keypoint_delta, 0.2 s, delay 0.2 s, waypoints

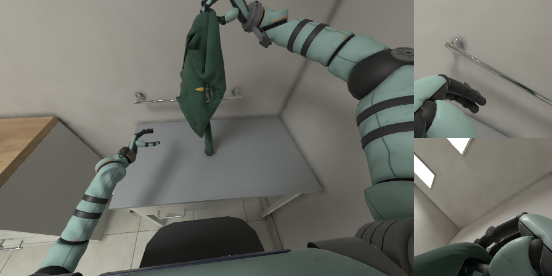R -3 71 470, -93 35 -11, -34 -94 -4, 2, tips 18 34 103, 22 48 105, 4 48 105. L -230 459 388, 80 25 54, 56 0 -83, 70, tips 13 2 104, 18 -80 106, 3 -81 105. Base. Head -6 49. Camera 881, 0 77 64, 100 0 0

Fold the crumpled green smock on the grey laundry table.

R498499509500495485503504485t499522489i494485492m500491495 L500500499t500500500i500500500m500500500 B500500500 E501500
